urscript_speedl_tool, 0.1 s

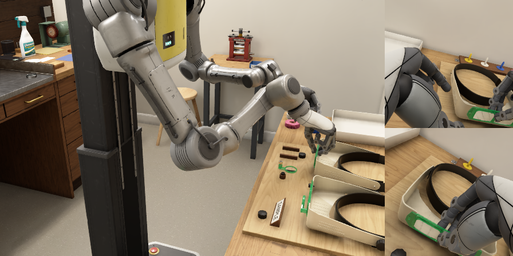R 386 538 1049, 8 99 13, 95 -4 -32, 0, tips 17 40 134, 26 58 135, 6 56 135, -11 47 60. L 381 482 1186, 2 63 -78, -100 8 3, 33, tips 13 -17 134, 16 -85 135, 7 -47 80, -11 -43 71. Base. Camera 1466, 0 40 91, 100 0 0

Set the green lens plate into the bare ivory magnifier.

speedl(in_tool([0.000, 0.000, 0.000, 0.00, 0.00, 0.00]), a=5) # right
rq_move(255) # right
set_thumb([0.000, -0.049, 0.011]) # right
set_index([0.006, 0.018, 0.007]) # right
set_middle([-0.002, 0.026, 0.019]) # right
set_ring([0.000, 0.000, 0.000]) # right
speedl(in_tool([0.000, 0.000, 0.000, 0.00, 0.00, 0.00]), a=5) # left
rq_move(175) # left
set_thumb([0.000, 0.000, 0.000]) # left
set_index([0.000, 0.000, 0.000]) # left
set_middle([0.000, 0.000, 0.000]) # left
set_ring([0.000, 0.000, 0.000]) # left
set_base([0.000, 0.000, 0.00])
